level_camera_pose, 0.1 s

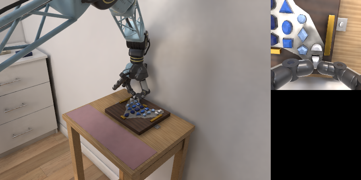R 19 532 916, 0 100 0, -71 0 70, 5, tips 0 -16 158, 30 120 161, 0 12 160, -30 115 164. Camera 1449, 2 48 88, 100 -3 0
R505633479500600500429500570005t500500500i500500500m500500500r500500500

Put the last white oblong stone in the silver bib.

R505634479500600500429500570002t500500499m500498500
